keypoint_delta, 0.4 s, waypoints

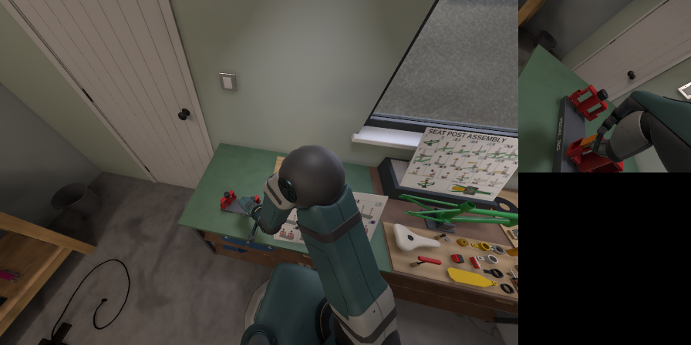R -55 733 363, -3 94 35, -68 -27 68, 2, tips 16 35 124, 16 59 126, 6 45 63. Base. Head 25 52. Camera 858, 0 79 62, 100 0 0

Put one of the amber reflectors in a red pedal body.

R482495524523506469528515463t501510497i500490497m500500500 B500500500
